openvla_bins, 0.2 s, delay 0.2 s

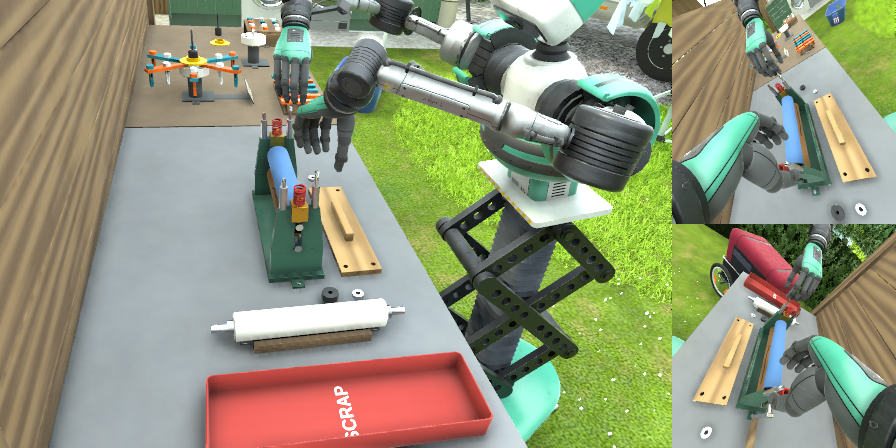R -76 -283 1152, -4 86 50, 0 51 -86, 48, tips 15 16 124, 21 78 125, 4 78 125, -13 79 122, -27 80 109. L -9 -120 918, -6 79 61, 45 57 -69, 48, tips 15 -15 124, 21 -79 125, 4 -78 125, -13 -79 121, -27 -81 109. Base. Camera 664, 8 -83 -55

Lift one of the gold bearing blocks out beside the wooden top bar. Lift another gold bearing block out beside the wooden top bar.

120 127 127 131 119 126 126 128 128 128 128 128 128 128 128 128 128 128 128 128 128 128 120 129 125 125 136 134 129 128 128 128 128 128 128 128 128 128 128 128 128 128 128 128 128 128 128
